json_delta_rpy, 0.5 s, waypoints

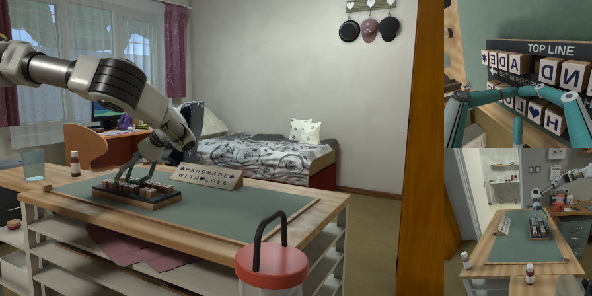R 268 -510 70, 46 51 -73, -80 -11 -58, 27, tips 0 -7 199, 6 3 200, -40 23 200. Base. Camera -1010 -601 398, 97 -18 -17, -19 -98 0

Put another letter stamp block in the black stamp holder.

{"arm": {"position": {"x": 55.3, "y": 86.9, "z": 33.5}, "rotation": {"roll": -4.0, "pitch": 2.7, "yaw": 16.9}, "grip": 0.14, "thumb": {"thumb_x": 0.0, "thumb_y": -0.2, "thumb_z": -0.4}, "index": {"index_x": -1.1, "index_y": 0.3, "index_z": -0.3}, "middle": {"middle_x": 0.7, "middle_y": -1.0, "middle_z": -0.9}}, "base": {"forward": 0.0, "left": 0.1, "turn_left": 0.0}}
